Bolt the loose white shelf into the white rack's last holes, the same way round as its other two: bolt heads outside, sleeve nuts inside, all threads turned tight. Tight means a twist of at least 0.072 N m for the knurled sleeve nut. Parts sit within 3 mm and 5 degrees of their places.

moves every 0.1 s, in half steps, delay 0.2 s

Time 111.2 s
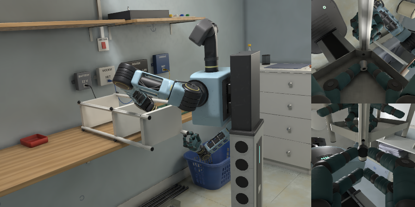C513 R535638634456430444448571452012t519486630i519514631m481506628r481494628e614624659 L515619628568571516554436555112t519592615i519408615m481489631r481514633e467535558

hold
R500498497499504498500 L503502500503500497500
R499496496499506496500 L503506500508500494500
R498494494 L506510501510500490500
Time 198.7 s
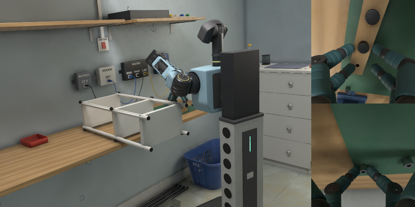C513 R525627800477593530421500438112t519408615i519592615m481512633r481488633e601568741 L533618739504600507415500553026t519521631i519479631m481479631r481521631e498531673

hold
hold
hold
L500500497
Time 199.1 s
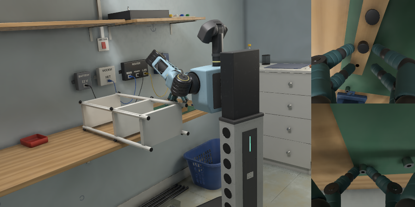C513 R525627800477593530421500438112t519408615i519592615m481512632r481487633e601568741 L533618739504600507415500553026t519521631i519479631m481479631r481521631e498531673

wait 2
Lt500494500i500505500m500505500r500495500
hold
Lt500494500i500505500m500505500r500495500
Lt500495500i500505500m500505500r500495500
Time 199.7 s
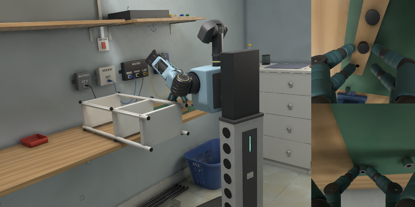C513 R525627800477593530421500438112t519408615i519592615m481512632r481487633e601568741 L533618739504600507415500553019t519517631i519482631m481482631r481518631e498531673

Lt500497499i500503499m500503499r500497499
Lt500493497i500510496m500509496r500491496
Lt500488494i500517492m500515493r500485493
Lt500486494i500519492m500516493r500484493
